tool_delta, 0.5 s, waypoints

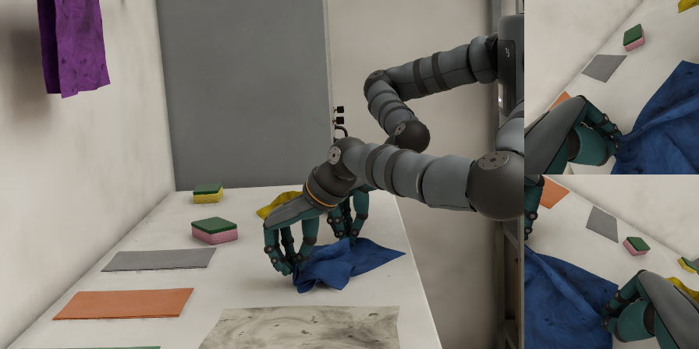R 125 378 1250, -13 99 -5, -91 -10 39, 0, tips 15 37 125, 22 49 125, 4 49 125, -13 47 122, -27 49 109. L 24 366 1089, -5 99 9, 83 9 -55, 0, tips 16 -41 124, 22 -54 127, 4 -51 125, -13 -47 121, -28 -49 109. Camera 401, -2 19 98, 100 8 0

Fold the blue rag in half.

R500510500504504475500t502516495i498490496m500497498r500500500l499501501 L506539500503501467501t500487495i499511496m500504498l500499500
